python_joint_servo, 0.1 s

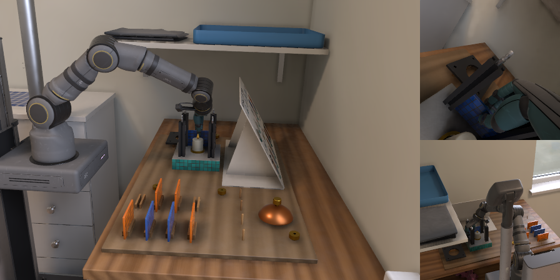R joints 9 40 26 81 27 59 -97, 512 185 902, 1 4 -100, -6 100 4, 2, tips 13 31 104, 20 46 106, 5 46 106. Torso joints 495. Base. Camera 630 -1106 1344, -6 94 -34, 100 7 3
arm.servo_j([0.160, 0.700, 0.448, 1.411, 0.470, 1.036, -1.691])
arm.gripper.move(0.002)
arm.move_thumb(0.013, 0.031, 0.104)
arm.move_index(0.020, 0.046, 0.106)
arm.move_middle(0.005, 0.046, 0.106)
torso.move(0.495)
base.move(0.000, 0.000, 0.000)

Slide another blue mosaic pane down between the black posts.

arm.gripper.move(0.001)
